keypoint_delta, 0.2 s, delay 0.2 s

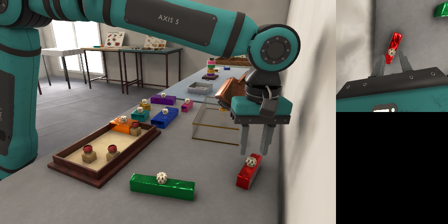R 193 262 411, 0 100 0, -100 0 4, 37. Camera 1137, 0 38 93, 100 1 0

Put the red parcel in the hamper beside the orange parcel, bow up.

R500510500500499500500499500
